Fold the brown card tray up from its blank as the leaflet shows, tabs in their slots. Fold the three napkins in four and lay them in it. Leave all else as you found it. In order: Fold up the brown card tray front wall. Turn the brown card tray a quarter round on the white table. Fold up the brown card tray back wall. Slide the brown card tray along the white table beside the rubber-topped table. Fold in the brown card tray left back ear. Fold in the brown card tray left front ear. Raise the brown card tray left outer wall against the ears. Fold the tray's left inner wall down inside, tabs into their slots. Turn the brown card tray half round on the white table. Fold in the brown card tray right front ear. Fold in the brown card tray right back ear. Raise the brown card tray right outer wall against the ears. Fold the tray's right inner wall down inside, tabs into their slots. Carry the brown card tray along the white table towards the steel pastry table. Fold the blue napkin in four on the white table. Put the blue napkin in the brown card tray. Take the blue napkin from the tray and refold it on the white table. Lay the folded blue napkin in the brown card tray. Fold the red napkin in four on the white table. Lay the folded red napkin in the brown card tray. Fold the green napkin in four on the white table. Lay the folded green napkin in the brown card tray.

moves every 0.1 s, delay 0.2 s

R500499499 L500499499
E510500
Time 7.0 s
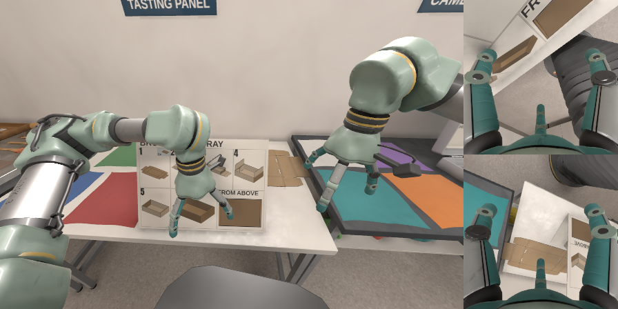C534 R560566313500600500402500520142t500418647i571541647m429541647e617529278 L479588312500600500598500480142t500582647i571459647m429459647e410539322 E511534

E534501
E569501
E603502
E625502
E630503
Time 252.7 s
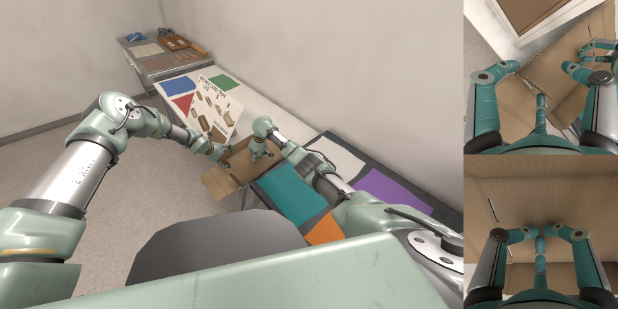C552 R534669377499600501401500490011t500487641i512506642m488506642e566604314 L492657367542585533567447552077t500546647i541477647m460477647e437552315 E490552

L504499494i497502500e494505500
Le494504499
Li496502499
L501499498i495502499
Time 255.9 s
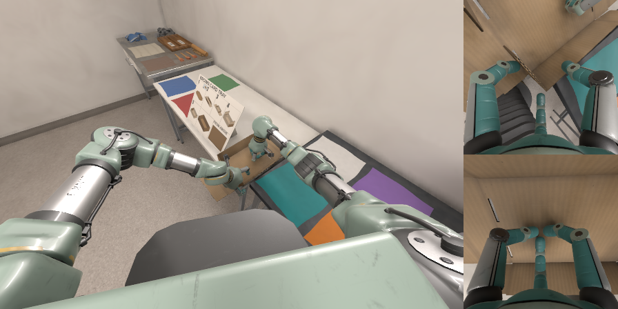C552 R534669377499600501401500490011t500487641i512506642m488506642e566604314 L512657334542585533567447552076t500546647i540477646m460477647e427572311 E490552

L499497512
L495497510
L493497510
L493497509e497493501
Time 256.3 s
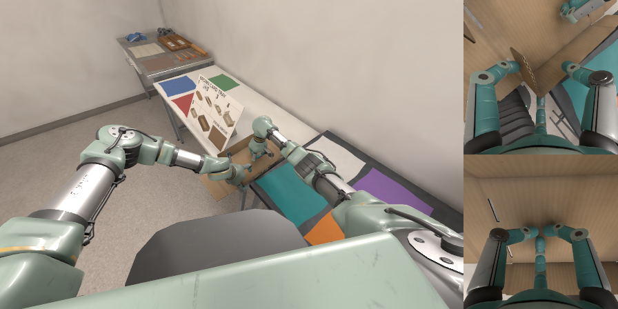C552 R534669377499600501401500490011t500487641i512506642m488506642e566604314 L514657338542585533567447552076t500546647i540477646m460477647e429571312 E490552

L493498509e497493501
L494498507
L496499506m501499499
L497499504m502499499
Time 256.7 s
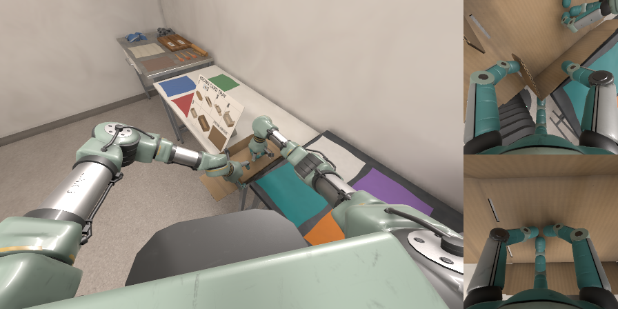C552 R534669377499600501401500490011t500487641i512506642m488506642e566604314 L512656341542585533567447552077t500546647i540477646m459477647e428569312 E490552

hold
hold
Lm503499500
Lm504499500
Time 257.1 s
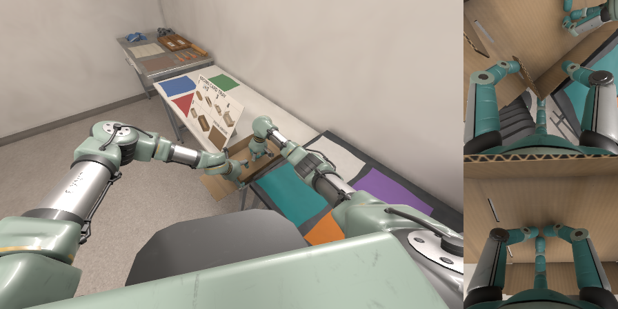C552 R534669377499600501401500490011t500487641i512506642m488506642e566604314 L510656342542585533567447552077t500546647i540477646m458477646e428568312 E490552

hold
Lm504499500
hold
Lm504499500
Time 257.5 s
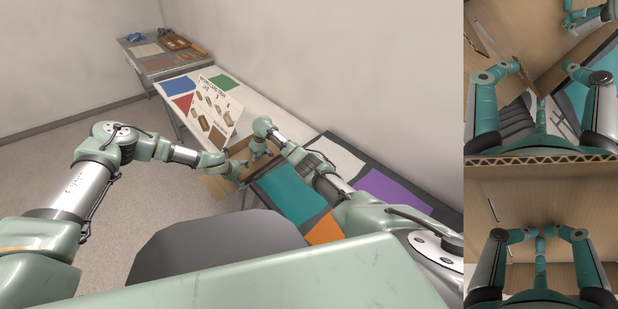C552 R534669377499600501401500490011t500487641i512506642m488506642e566604314 L510656342542585533567447552077t500546647i540477646m459477646e428568312 E490552

L500500498
L501500494
L498501489
L495501486
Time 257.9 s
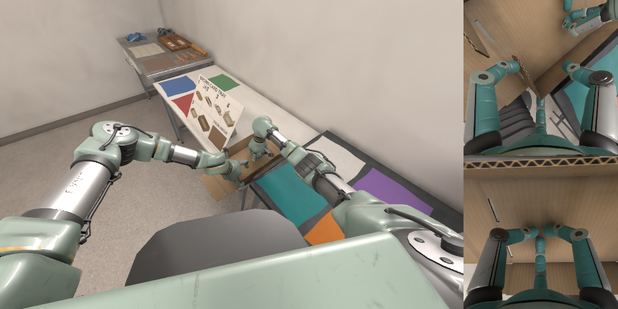C552 R534669377499600501401500490011t500487641i512506642m488506642e566604314 L510656342542585533567447552076t500546647i540477646m461477647e428569312 E490552

L488501485m500501500
L482501485m498501500
L474502485500500499500t500509499i508496500m490497500
L468503486t500512500i510494500m488494500
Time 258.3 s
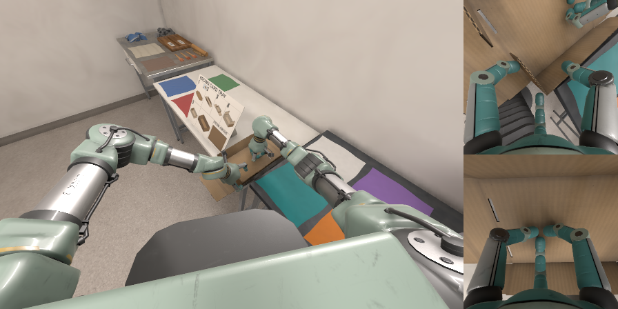C552 R534669377499600501401500490011t500487641i512506642m488506642e566604314 L508657338542585533567447552075t500546647i540477646m462476647e425570311 E490552

L462504486501500498500i509495500e456511481
L458504487502501498500e452513476
L456506486502501497500e448520468
L455507486t500500499m499500500e449519465
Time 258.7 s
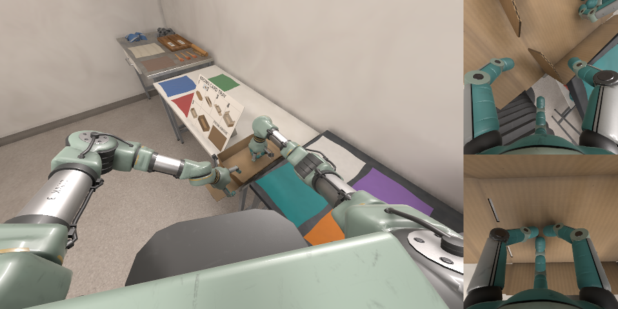C552 R534669377499600501401500490011t500487641i512506642m488506642e566604314 L498657333543584533566446552097t500557647i549472647m451472647e415572307 E490552

L455511485502500497500t500508500i507496500m492496500e450524458
L455516484503500496500t500516500i515492500m485492500e452528452
L456521483503500496500t500521500i519489500m481489500e455532446
L456524482504500495500t500514500i515491499m485491499e459532442
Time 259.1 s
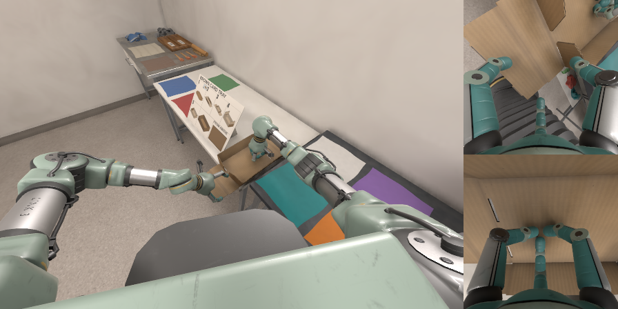C552 R534669377500600501401500490011t500487641i512506642m488506642e566604314 L483660329546582535565442550107t500562647i553469647m447469647e398578297 E490552

L458526482504500495500t500507500e465530442
L460526483504500495500t500505499m498499500e471526443
L466526485504500496500t500503499i501500500e479523450
L472525487503500497500t500501500e487520459
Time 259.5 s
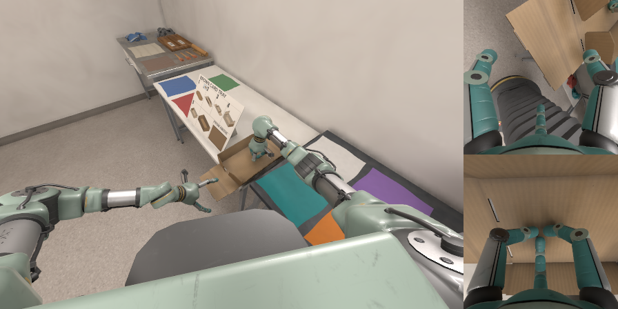C552 R534669377500600501401500490011t500487641i512506642m488506642e566604314 L469668323550578538561437547142t500580647i571459646m429459646e384588279 E490552

L479524489503500497500e493518468
L484524492502500497500e497517474
L487523494503500497500e500516478
L490522495502500497500e503516481
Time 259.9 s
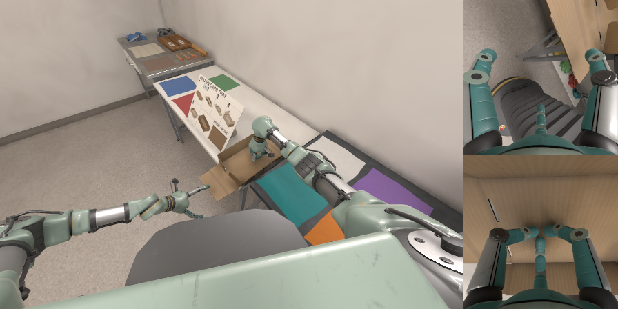C552 R534669377500600501401500490011t500487641i512506642m488506642e566604314 L459676319554574541559433545142t500582647i571459646m429459647e378595264 E490552

L493521496502500497500
L497520498
L501519501
L505516503e511514499
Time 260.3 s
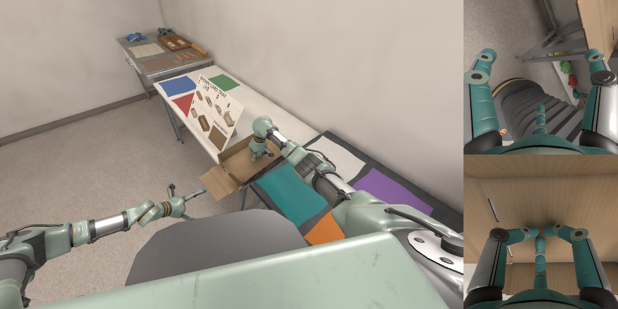C552 R534669377500600501401500490011t500487641i512506642m488506642e566604314 L455684318556571543556430543142t500582647i571459646m429459647e378601257 E490552

L508513505e512514500
L511509507e512513502
L513505510
L515502512
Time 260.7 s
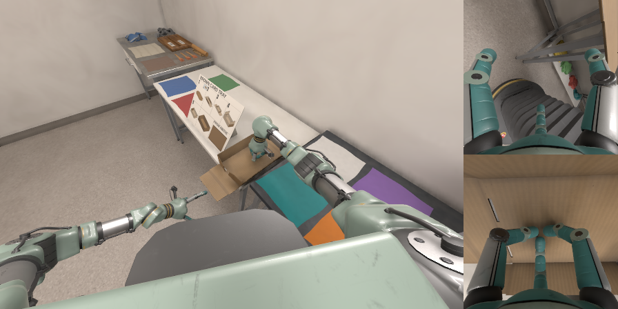C552 R534669377500600501401500490011t500487641i512506642m488506642e566604314 L457689319557570543556429543142t500582647i571459646m429459647e381605256 E490552

L514500510
hold
hold
hold
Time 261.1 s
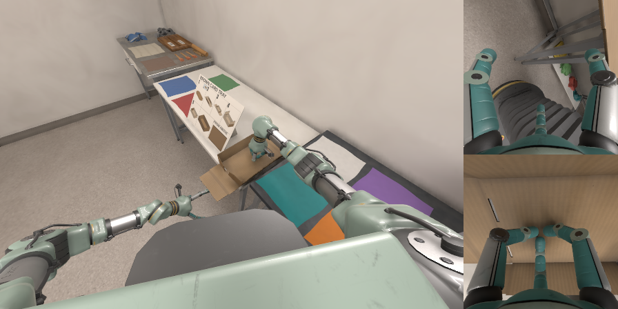C552 R534669377500600501401500490011t500487641i512506642m488506642e566604314 L461690322557570543556429543142t500582647i571459646m429459647e385608259 E490552

L501498500
L503494501500499500500
L505488502
L506484504500499501500
L507481505
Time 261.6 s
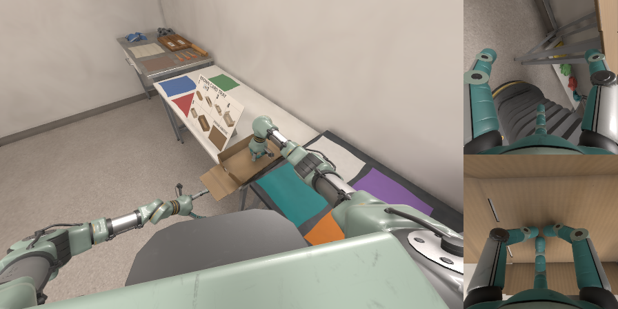C552 R534669377500600501401500490011t500487641i512506642m488506642e566604314 L462690322556571543556429543142t500582647i571459646m429459647e385608259 E490552

L508481506
L509481506
L509481507t500501499
L509481507
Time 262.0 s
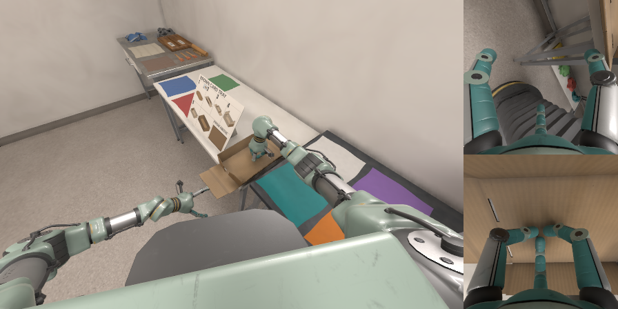C552 R534669377500600501401500490011t500487641i512506642m488506642e566604314 L463684324555571543556430544142t500582647i571459646m429459647e385608258 E490552

L510482507
L511483507
L512484508
L513485509
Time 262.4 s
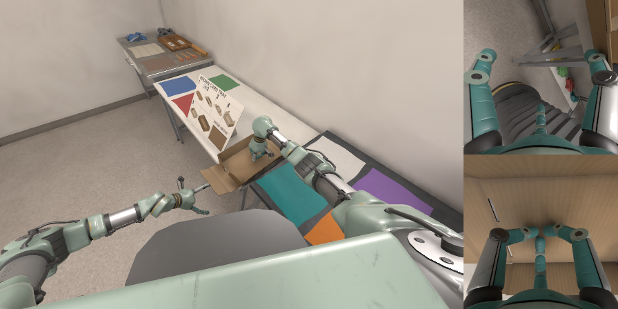C552 R534669377500600501401500490011t500487641i512506642m488506642e566604314 L466678326555571543556430543142t500581647i571459646m429459647e384606260 E490552

L513486510
L514488511t500502499
L515491511
L515493511
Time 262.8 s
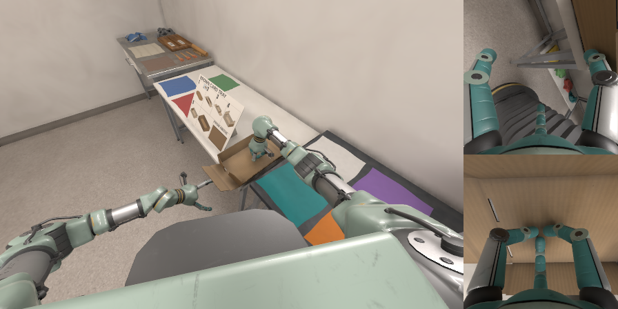C552 R534669377500600501401500490011t500487641i512506642m488506642e566604314 L470673328556571543556429543142t500581647i571459646m429459647e385606262 E490552

L515496511t500503499
L515498512
L516500512500500500500
L515502511
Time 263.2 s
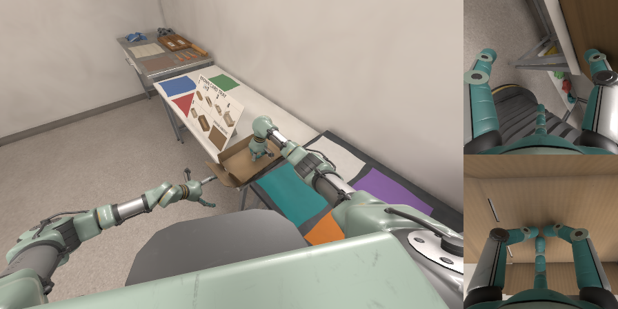C552 R534669377500600501401500490011t500487641i512506642m488506642e566604314 L474671332556571544556429543142t500581646i571459646m429459647e388606266 E490552

L514503510t500502500
L514505510t500499501
L513506509t500496502
L512506509t500492504
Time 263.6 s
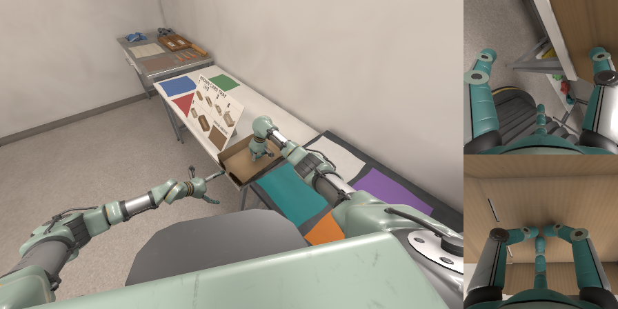C552 R534669377500600501401500490011t500487641i512506642m488506642e566604314 L478671335557570544555428543142t500589644i571459646m429459647e392608269 E490552

L510506507t500489505
L509504507t500491504
L507504505t500489504e508498510
L506504504t500487505
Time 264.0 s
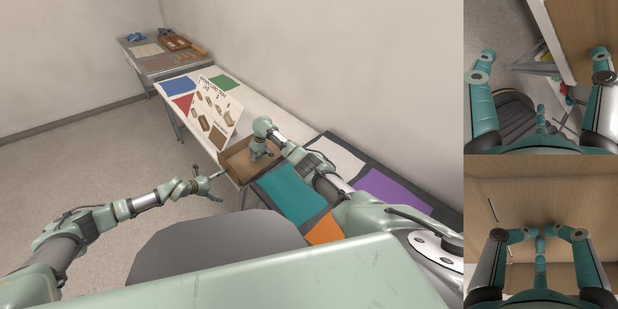C552 R534669377500600501401500490011t500487641i512506642m488506642e566604314 L482672338557569544555428542142t500589644i571459646m429459647e396609271 E490552

Lt500486505
Lt500485505
Lt500484505
Lt500483505
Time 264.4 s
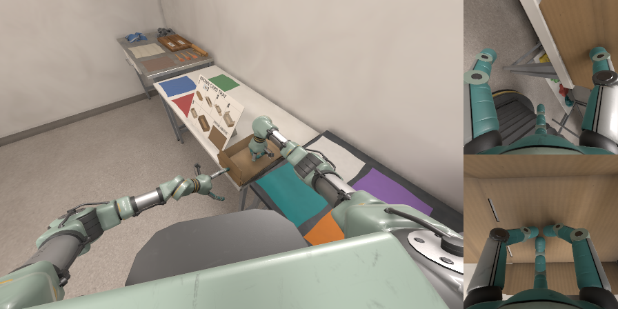C552 R534670377500600501401500490011t500487641i512506642m488506642e566604314 L484672340557569545554427542142t500588644i571459646m429459647e398609273 E490552

Lt500483506
Lt500482506
L500502499496500504500t500489504i495502502m504502502
L501494499495500505500t500488504i490505503m509505503
L502487499494500506500t500489504i491505503
L503483501
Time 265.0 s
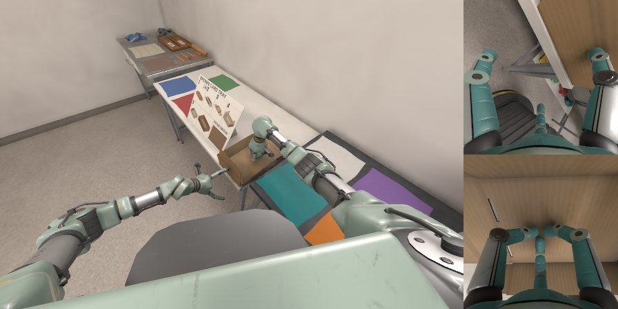C552 R534670377500600501401500490011t500487641i512506642m488506642e566604314 L484672340557569545554427542142t500586645i569460647m431460647e398609273 E490552

L504483502
L506483503i499501501
L507482504
L508481506t500502499i497502500m503502500
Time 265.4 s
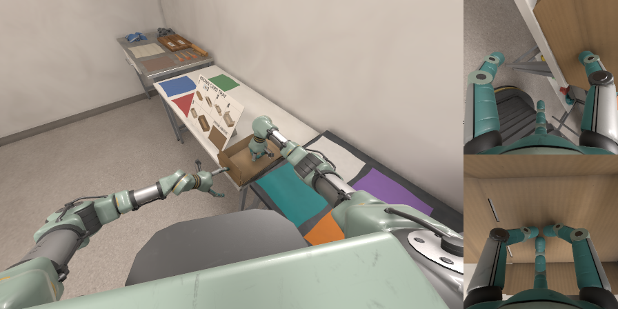C552 R534670377500600501401500490011t500487641i512506642m488506642e566604314 L484667340554573542557432545128t500573650i562464649m438464649e397606276 E490552

L509481507t500502499i495503501m505503501
L510482508500500501500t500500499i494504500m506504501
L511484508499500501500t500498499i493504500m507504500
L512486509t500497499i492504500m508504500
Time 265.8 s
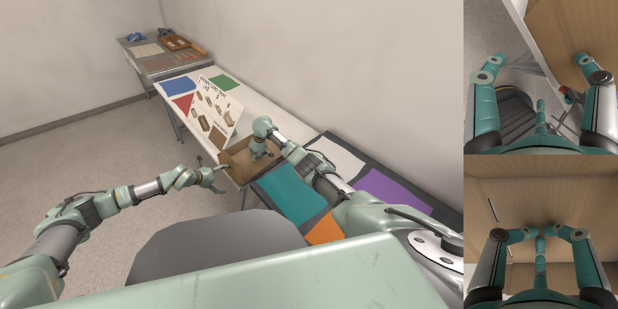C552 R534670377500600501401500490011t500487641i512506642m488506642e566604314 L487661341554573541558432545119t500568650i558466650m441466650e397604279 E490552

L513488510499500501500t500496499i492504499m509505499
L513491510499500502500t500495499i491505499m509505499
L513493510t500494498i490506498m510506498
L512496509499500502500t500492498i488507497m512507497
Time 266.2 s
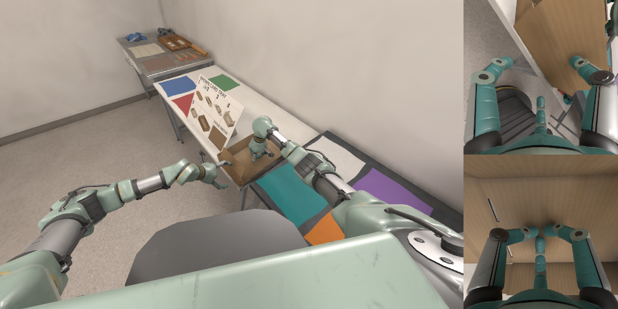C552 R534670377500600501401500490011t500487641i512506642m488506642e566604314 L490657344553574541558433546098t500558649i549472650m451472650e400602283 E490552

L511498508t500490497i486508496m514508496
L510500508498500502500t500511499i511494499m489494499
L510502507t500513499i513493500m487493500
L509503507t500516500
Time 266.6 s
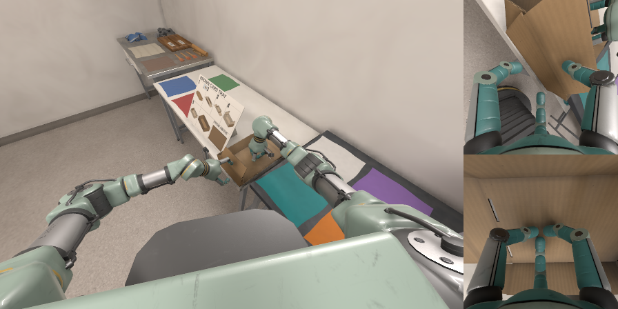C552 R534670377500600501401500490011t500487641i512506642m488506642e566604314 L493655347552575540559434546068t500546646i535480646m465480646e403601287 E490552

L509503506499500501500t500507500i501499499m499499499
L509503506499500502500t500504500i499500499m501500499
L508503506498500503500t500497501i497502500m503502500
L508503506498500503500t500485500i485509499m515509499
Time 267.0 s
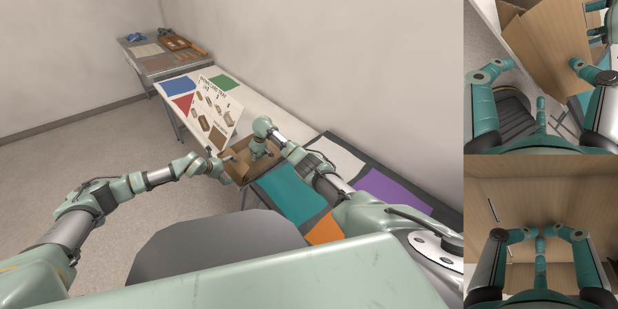C552 R534670377500600501401500490011t500487641i512506642m488506642e566604314 L495656348551576539560435547096t500558646i548472647m452472647e406600289 E490552

L507503505497500504500t500476498i475515496m525515496
L506503504495500505500t500467493i464521488m536521488
L505503503494500507500t500501500i507496501m494496501
L504504503493499508500t500512502
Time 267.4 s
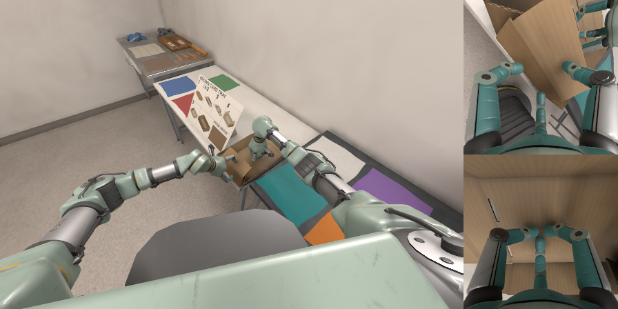C552 R534670377500600501401500490011t500487641i512506642m488506642e566604314 L498656350550578538562437548068t500547646i535480646m465480646e409600291 E490552

L503505503494499509500t500516504i520488506m480488506
L504504504494500508500t500511502i508495501m491495501
L504504503494500508500t500504501i501499500m499499500
L504503503493500508500
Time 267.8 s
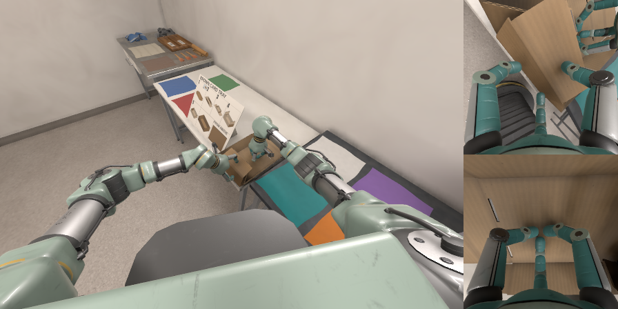C552 R534670377500600501401500490011t500487641i512506642m488506642e566604314 L499657351543584533566446552074t500546647i539478647m462478647e414596296 E490552

L503502502494500507500t500500501
L502502501t500499500
Lt500498500
hold
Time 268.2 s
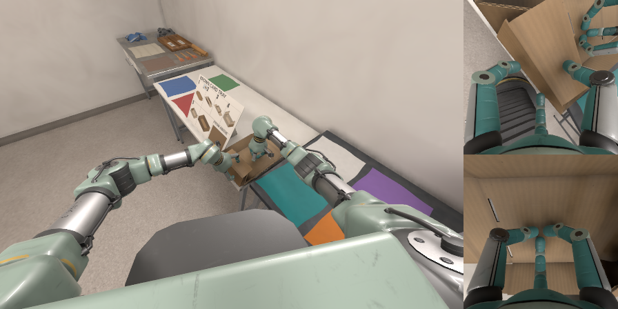C552 R534670377500600501401500490011t500487641i512506642m488506642e566604314 L500657352536589528570454555076t500548647i539477647m461477647e419592300 E490552

Lt500498500
Lt500497500
L500504500500500501500
L500504500504500496500t500496500
L500504499508500491500t500496500
L498504498509500488500t500496500e480519480
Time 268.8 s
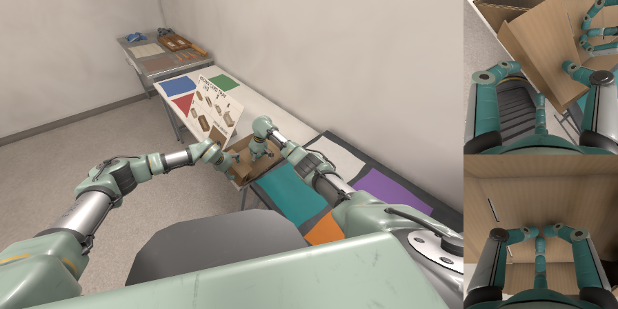C552 R534670377500600501401500490011t500487641i512506642m488506642e566604314 L500657352536589528570455555075t500547647i539477647m461477647e419592301 E490552

L496504496509500489500
L495503496507500491500t500497500
L495504495506500493500
L495504495504500494500
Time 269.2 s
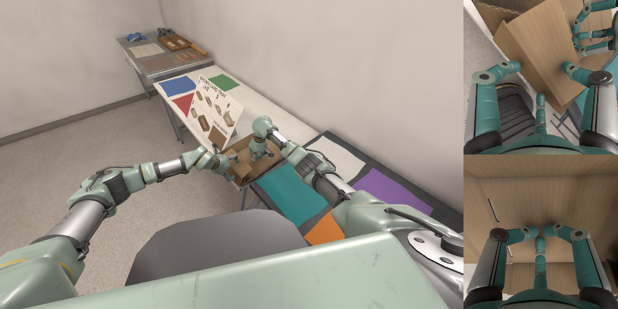C552 R534669377500600501401500490011t500487641i512506642m488506642e566604314 L500657352547581536564441549074t500545647i539477647m461477647e414597295 E490552

L495504495503500496500
Lt500496499
hold
hold
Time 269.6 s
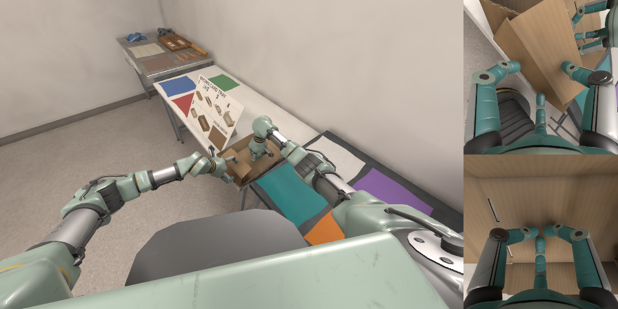C552 R534669377500600501401500490011t500487641i512506642m488506642e566604314 L498658350552575540560434546074t500545647i539477647m461477647e410601290 E490552

hold
L498500499501500498500t500499500i501499500m498499500
L497498498503500495500t500501500i503499500m497499500
L496496498504500493500t500502500
L496494498505500493500t500502500i502499500m498499500
